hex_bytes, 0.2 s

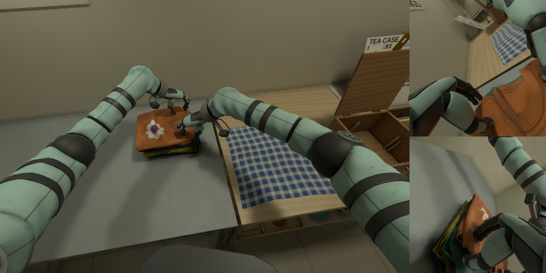R -56 506 420, -11 98 18, -99 -12 1, 37, tips 12 15 104, 18 64 105, 4 64 106. L -107 502 536, 3 100 2, -85 4 -52, 35, tips 13 -16 104, 18 -63 105, 4 -63 105. Base. Head 8 46. Camera 597, -1 78 62, 100 1 0

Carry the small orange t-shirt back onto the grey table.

8057F78427E480A8028C38008008008008008008008008007F88008608008008008FB800800800800800800800800800800800800800800
